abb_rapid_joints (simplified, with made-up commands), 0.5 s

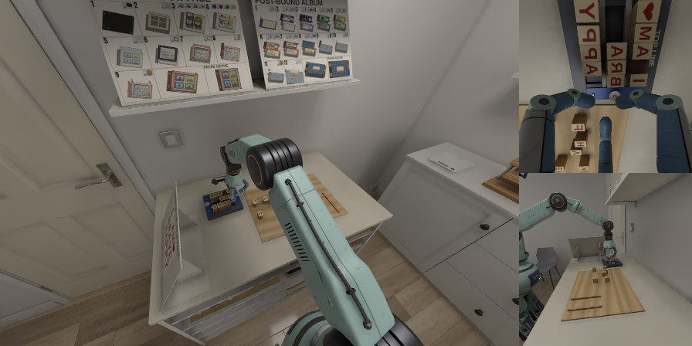R joints -5 52 66 -1 54 37, 641 57 72, 4 0 -100, 85 -52 3, 32, tips 0 -25 133, 21 12 132, -21 12 132. Torso joints 311. Base. Camera 47 177 722, 70 -29 -65, -39 -92 0
MoveAbsJ [-5.0,52.1,66.2,-0.6,54.3,36.7], v10, fine, tool0;
g_MoveTo 32.3;
Set_thumb [0.0,-24.6,132.7];
Set_index [20.6,11.9,132.1];
Set_middle [-20.8,12.2,132.3];
Set_torso [311.3];
Set_base [0.0,0.0,0.0];

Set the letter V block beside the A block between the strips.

MoveAbsJ [7.3,44.8,82.1,1.2,47.7,24.8], v300, fine, tool0;
g_MoveTo 32.5;
Set_thumb [0.0,-24.3,132.3];
Set_index [20.2,11.6,132.0];
Set_middle [-20.9,12.3,132.2];
Set_base [-0.1,0.0,0.0];
